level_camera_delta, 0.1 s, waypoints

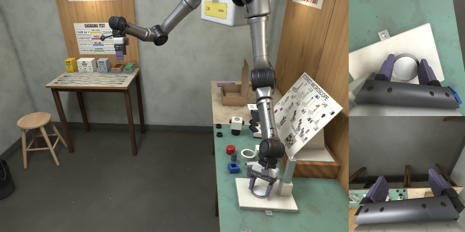R -314 384 1421, -1 100 -1, -3 1 100, 94. L 325 764 740, -26 90 -36, -81 0 59, 56. Base. Camera 1587, -1 49 87, 100 3 0

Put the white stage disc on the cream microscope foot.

R500500500 L500500500500500499515 B500500500
